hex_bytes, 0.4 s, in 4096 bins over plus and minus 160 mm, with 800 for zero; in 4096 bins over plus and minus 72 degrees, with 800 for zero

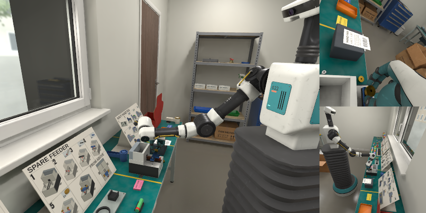R -1 549 964, 0 100 0, 71 0 70, 20, tips 15 29 124, 24 64 125, 7 64 126, -10 40 66, -21 39 59. Base. Camera 1424, 1 27 96, 100 -4 0

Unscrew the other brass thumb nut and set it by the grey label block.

7FE7FF80B8007FD6AEFC38168E47B87F37727DA7FE7817D98018007C080D8027DB800800800
